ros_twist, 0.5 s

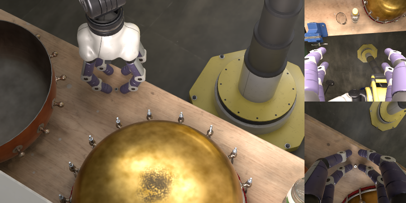R 654 -202 24, 0 0 -100, -56 83 0, 20, tips 30 -23 235, 29 22 234, -29 22 234, -29 -22 234. L 492 354 399, 0 0 -100, 0 -100 0, 202, tips 29 117 235, 29 -117 235, -29 -117 235, -29 117 235. Camera 1131 300 1101, -38 -31 -87, -58 81 -3

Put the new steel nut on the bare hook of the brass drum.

right_twist: {linear: {x: -0.001, y: 0.000, z: -0.001}, angular: {x: 0.00, y: 0.00, z: 0.00}}
right_gripper: {position: 0.011}
right_thumb: {thumb_x: 0.000, thumb_y: 0.011, thumb_z: 0.000}
right_index: {index_x: 0.000, index_y: -0.009, index_z: 0.000}
right_middle: {middle_x: 0.000, middle_y: -0.009, middle_z: 0.000}
right_ring: {ring_x: 0.000, ring_y: 0.009, ring_z: 0.000}
left_twist: {linear: {x: 0.000, y: 0.000, z: 0.000}, angular: {x: 0.00, y: 0.00, z: 0.00}}
left_gripper: {position: 0.202}
left_thumb: {thumb_x: 0.000, thumb_y: 0.000, thumb_z: 0.000}
left_index: {index_x: 0.000, index_y: 0.000, index_z: 0.000}
left_middle: {middle_x: 0.000, middle_y: 0.000, middle_z: 0.000}
left_ring: {ring_x: 0.000, ring_y: 0.000, ring_z: 0.000}
